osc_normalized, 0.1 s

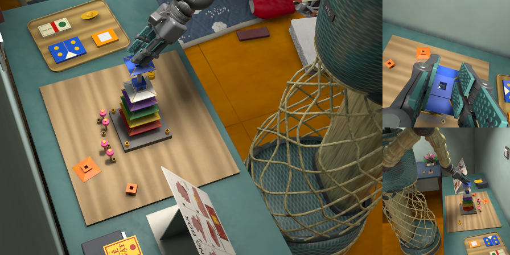R 666 -75 354, 67 12 -73, 17 -99 -1, 29. Camera 821 884 1478, -18 -52 -83, -97 22 7

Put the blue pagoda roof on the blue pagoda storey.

[-0.001, 0.006, -0.002, 0.000, 0.000, 0.000, 0.52]
